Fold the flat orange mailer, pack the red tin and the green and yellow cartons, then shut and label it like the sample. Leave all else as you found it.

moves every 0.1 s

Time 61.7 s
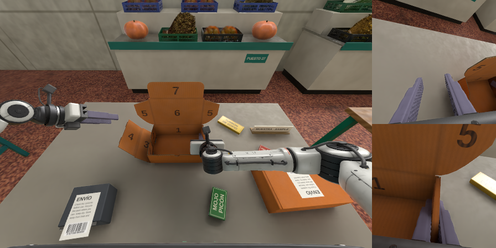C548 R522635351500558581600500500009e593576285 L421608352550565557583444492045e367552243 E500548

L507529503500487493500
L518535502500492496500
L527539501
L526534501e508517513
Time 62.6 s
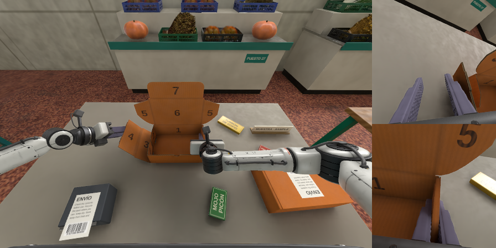C548 R522635351500558581600500500009e593575285 L434627352547563562580440500045e370561247 E500548

hold
hold
L499500500
hold
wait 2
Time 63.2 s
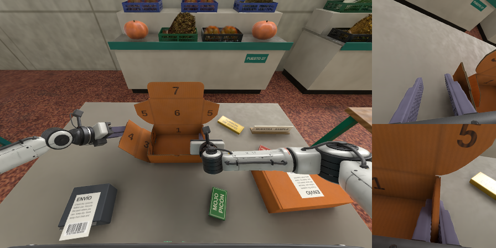C548 R522635351500558581600500500009e593575285 L433627352547563562580440500045e370561247 E500548

L508496501499500500500
L517490500499500501500
L525486500501498503500
L529484500504497504500
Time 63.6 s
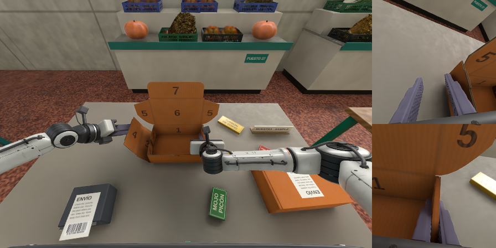C548 R522635351500558581600500500009e593576285 L442622351544564563582442501045e371561248 E500548

L533486501505497504500
L533491501506496505500
L529499501508494503500
L524504501511493499500
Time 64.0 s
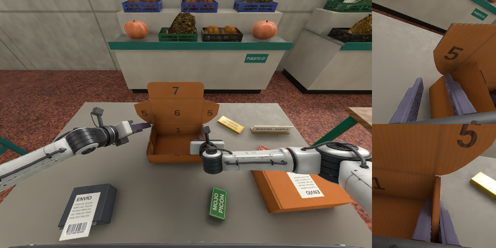C548 R522635351500558581600500500009e593575285 L455619351536558573584446501044e376571251 E500548

L521509501510494499500
L520511500508495501500
L519516498503498508500e519524505
L517516499500500515500e519516516
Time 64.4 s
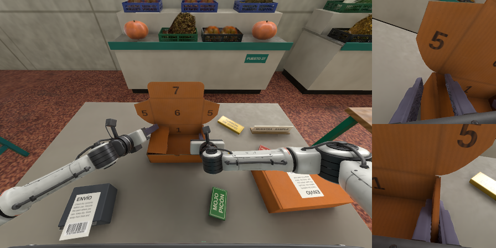C548 R522635351500558581600500500009e594575285 L463622351527551581588452501045e384585249 E500548

L511518499499501519500e518512518
L504522500499501520496e517510515
L499524500498501520500
L497522500498501520490
